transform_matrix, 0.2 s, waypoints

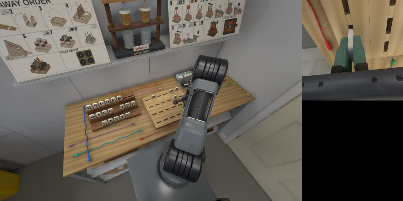R 379 -295 76, 0 0 -100, 100 1 0, 7. Base. Camera 10 137 804, 57 -24 -79, -38 -92 0
matrix: -0.013 1.000 0.004 0.379 1.000 0.013 -0.002 -0.295 -0.002 0.004 -1.000 0.076; gripper: 0.007
base: 0.000 0.000 0.000

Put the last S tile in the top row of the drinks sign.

matrix: -0.013 1.000 0.003 0.395 1.000 0.013 -0.001 -0.268 -0.001 0.003 -1.000 0.101; gripper: 0.000
